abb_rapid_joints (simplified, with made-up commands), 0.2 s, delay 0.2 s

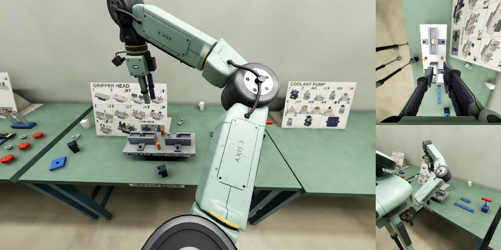R joints 30 120 -69 85 -60 111 -23, 670 165 305, 0 0 -100, 100 -1 0, 22. Torso joints 620. Base. Head 1 41. Camera 241 1 538, 76 2 -65, 2 -100 0
MoveAbsJ [30.0,119.7,-69.0,84.9,-60.2,110.8,-23.3], v10, fine, tool0;
g_MoveTo 22.3;
Set_torso [619.6];
Set_base [0.0,0.0,0.0];
Set_head [1.4,40.9];

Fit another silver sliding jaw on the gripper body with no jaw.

MoveAbsJ [29.8,119.7,-69.2,84.8,-60.2,110.8,-23.3], v200, fine, tool0;
Set_base [22.4,63.8,0.0];
